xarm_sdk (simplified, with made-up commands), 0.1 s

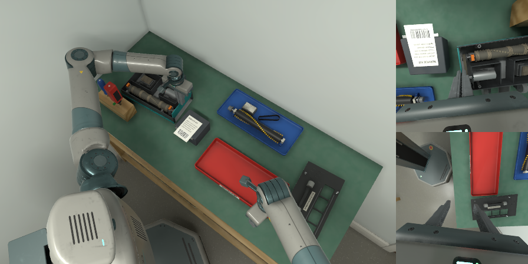R 504 -37 266, 0 0 -100, 94 33 0, 72. L 427 590 91, 0 0 -100, -58 81 0, 3. Base. Camera 303 -175 1297, 10 43 -89, 93 -36 -7
right.set_servo_cartesian([503.6, -37.2, 265.8, 180.0, 0.1, 109.6])
right.set_gripper_position(479)
left.set_servo_cartesian([427.2, 590.4, 90.7, 179.8, 0.1, -144.3])
left.set_gripper_position(18)
base.move(0.0, 0.0, 0.0)

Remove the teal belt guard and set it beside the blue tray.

left.set_servo_cartesian([426.3, 590.4, 119.4, 179.8, 0.1, -144.3])
left.set_gripper_position(2)
base.move(0.0, -0.1, 0.0)
